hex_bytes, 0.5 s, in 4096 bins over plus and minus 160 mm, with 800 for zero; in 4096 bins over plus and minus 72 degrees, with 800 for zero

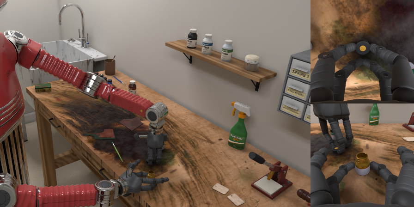R 26 836 1044, 68 17 71, 72 0 -69, 126, tips 18 -76 145, 18 78 144, -18 24 147, -18 -24 147. L 40 860 1169, 0 100 0, -6 0 100, 24, tips 18 21 145, 18 -19 145, -18 -3 146, -18 7 146. Camera 874, 2 45 89, 100 -5 0

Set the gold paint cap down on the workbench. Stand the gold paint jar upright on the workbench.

80080080080080080052B8008E080280072C808800800800800800800800800800800800800C2E80089C82B80D72B83F8007348568008D1857
